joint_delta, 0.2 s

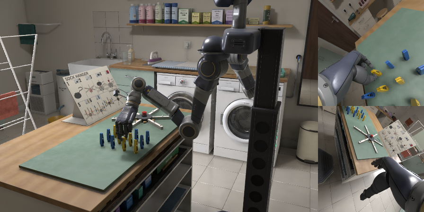R joints 106 43 -50 111 86 -116 -53, 270 -402 172, 0 0 -100, 71 71 0, 96, tips 15 -12 123, 21 106 124, 4 106 125, -13 107 122, -28 104 102. L joints -7 22 17 102 -46 -109 60, 426 360 83, 0 0 -100, 0 -100 0, 12, tips 15 -28 125, 15 -66 125, 6 -44 74, -10 -40 66, -22 -39 60. Torso joints 613. Base. Camera -248 1390 603, 42 -86 -30, -90 -43 -1

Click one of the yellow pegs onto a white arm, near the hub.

L496484503490510517520491t500493499i500504500m500500500r500500500l500500500 B500500500
